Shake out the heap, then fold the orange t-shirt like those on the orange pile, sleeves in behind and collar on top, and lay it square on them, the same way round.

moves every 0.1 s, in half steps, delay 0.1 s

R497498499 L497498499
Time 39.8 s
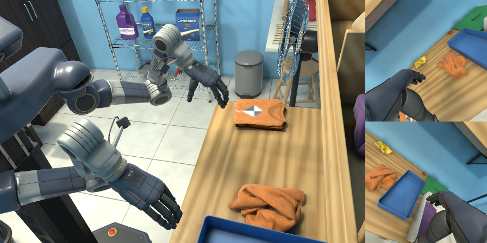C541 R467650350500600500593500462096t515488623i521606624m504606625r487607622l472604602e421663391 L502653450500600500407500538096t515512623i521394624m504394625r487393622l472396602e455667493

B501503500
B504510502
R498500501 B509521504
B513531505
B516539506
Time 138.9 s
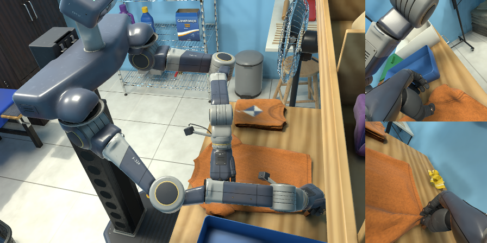C541 R573723391512599507583486554000t514541625i522552626m503550626r488547622l472549609e470666371 L505705402500600501512499599036t515479624i521427626m504428625r488428622l473425609e519656504

L481534486500510500500e492516482
L487524490498506501500e495510487
L492512497
L496502500499502498500
hold
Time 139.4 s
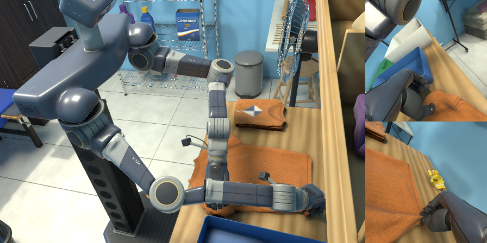C541 R574723391512599507583486554000t514541625i522552626m503550626r488547622l472549609e470666371 L500713398500600500519500598036t515479624i521427626m504428625r488428622l473425609e517659500

L499498503500500500500
L499500503i500501499m500499500r500501500l500502500
L497508503498500501500t500493499i500505499m500501500
L497516503t500498500i500502500
L497526503496500502500t501490499i500505500m500502500
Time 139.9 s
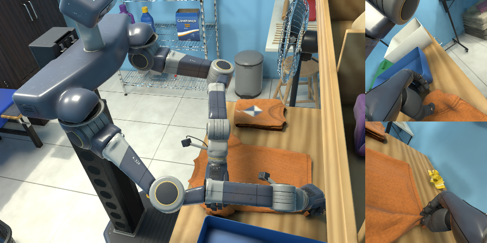C541 R573723391512599507583486554000t514541625i522552626m503550626r488547622l472549609e470666371 L500714398500600500520500598032t515476624i521430625m504428625r488428622l473427609e517660500

L496532502494500500500t500502501i500499501
L497532503494500500500i500499500
L497528503
L497522503496500502500
L496514502
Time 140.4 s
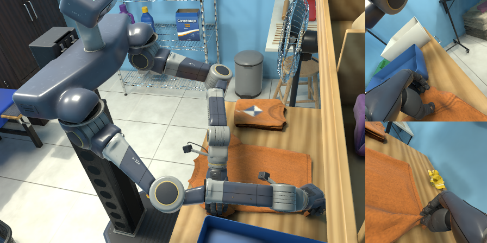C541 R573723391512599507583486554000t514541625i522552626m503550626r488547622l472549609e470666371 L499722398499600496520504598031t515476625i521430625m504430625r488429622l473427609e515666502

hold
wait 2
L498500501
L499504503
L499506503
L498506501
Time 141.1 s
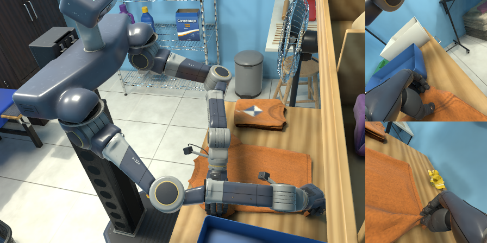C541 R573723391512599507583486554000t514541625i522552626m503550626r488547622l472549609e470666371 L499724398498600495520505598032t515477625i521430625m504430625r488429622l473427609e514668503

L498506501
L496508502
L496508502
L498506501
L499506503
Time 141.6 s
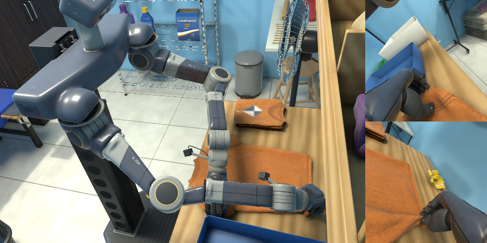C541 R573723391512599507583486554000t514541625i522552626m503550626r488547622l472549609e470666371 L499726398498600495520505598032t515477625i521430625m504430625r488429622l473427609e513669503

L499506503m500500501
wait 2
Lt500495500i500504500m500505500r500505500l500504500
L500506504
L501506508t500494500i500504500m500505500r500505500l500504500
L499504509t500494500i500504500m500505500r500505500l500505500
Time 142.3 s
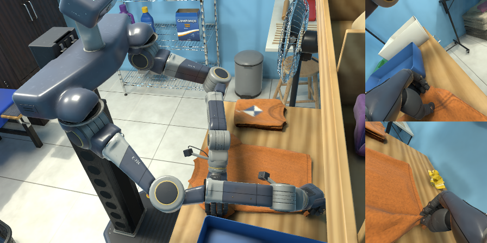C541 R573723391512599507583486554000t514541625i522552626m503550626r488547622l472549609e471666371 L499726398498600495520505598027t515475625i521432625m504433625r488432622l473430609e513669503

L499504509t500495500i500504500m500505500r500505500l500505500
L499506509t500495500i500504500m500505500r500505500l500505500
L499506509t500494500i500505500m500505500r500505500l500506500
L499506509t500494500i500505500m500505500r500505500l500506500
L501506508t500494500i500505500m500505500r500505500l500506500
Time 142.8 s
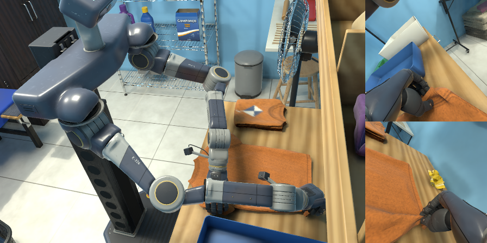C541 R573723391512599507583486554000t514541625i522552626m503550626r488547622l472549609e470666371 L499726400498600495520505598015t515469625i521438625m504439625r488439622l472437610e513670505

L501506508t500493499i500505500m500505500r500506500l500506500
L499506509t500493499i500505500m500505500r500506500l500506500
L500506511t500493500i500506500m500506500r500506500l500506500
L500508511t500493499i500507499m500501499r500506499l500506500
Lt500498499i500508499r500506499l500505500
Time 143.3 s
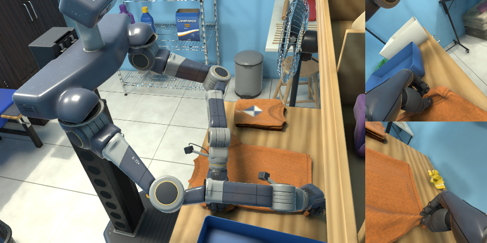C541 R573723391512599507583486554000t514541625i522552626m503550626r488547622l472549609e470666371 L500726401498600494520506598005t515464625i521443626m504444626r488446622l472445610e514670506

Lt501495498m500503499
Lt502479492i499512495m500508497
Lt504465484i498519491m500511496
Lt506457477i498523488m501513494
L500506504m501512494
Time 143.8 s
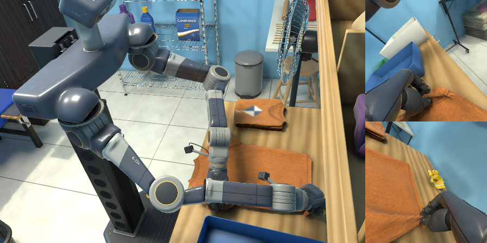C541 R573723391512599507583486554000t514541625i522552626m503550626r488547622l472549609e470666371 L500726402498600494520506598001t514462625i522446626m504445625r488452622l472451610e513670507

hold
hold
R498496501498500501500 L500498504500500500500
R499492503496500502500 L500488506497500499500
R500488506492500501500 L501476508494500500500
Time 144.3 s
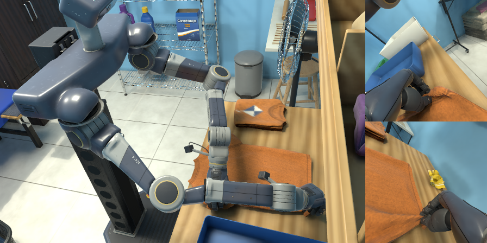C541 R573723391512599506583487554000t514541625i522552626m503550626r488547622l472549609e471666371 L500726402498600494520506598001t514461625i521445626m503445625r488452622l472451610e514670507

R501486508490500502500 L502468510494500502500
R499484509490500502500 L501468513494500502500
R499488509490500502500 L500472515492500501500
R500490511488500503500e510478504 L501476519492500501500
R502490514487500501500 L502478521492500501500
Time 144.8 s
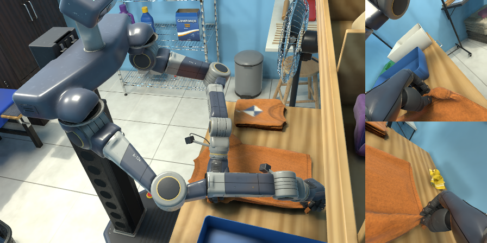C541 R574720392509600497583494555000t514541625i522552626m503550626r488547622l472549609e472663371 L501718405497599488520513597000t514460625i521445626m503445626r488452622l472451610e514670513

R503488516487500501500 L505480526490500502500
R501490519486500504500 L506482530491500504500e494506542
R502492521486500504500 L505484533491500504500e492506543
R502494521486500504500 L506488534490500502500
R502494521486500504500 L504492535490500502500
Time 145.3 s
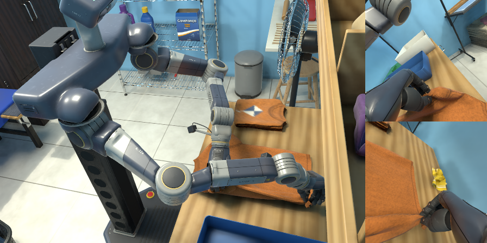C541 R575718396507599486583502555000t514541625i522552626m503550626r488547622l472549609e475657373 L502714411495598480520521596000t514460625i521445626m503445626r488452622l472451610e512672524

R502496521486500504500 L506496534490500502500
R501500519486500502500 L505502533490500502500
R501502519484500503500 L505506533488500503500m501513494
R501506519484500504500 L505510533488500503500
R501508519483500505500 L505514533489500505500
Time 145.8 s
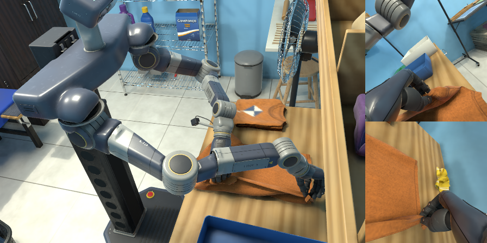C541 R576717401503596472583513554000t514541625i522552626m503550626r488547622l472549609e480654379 L504713420493595469519531593001t514460625i521445626m503445626r488452622l472451610e505679536

R501508517482500503500 L504516531489500505500e462526529
R503508516484500503500 L505518528488500503500e463526524
R502510514486500502500 L503522523490500502500
R499512513487500501500 L501524519492500501500
R498514512490500502500 L503522516494500500500
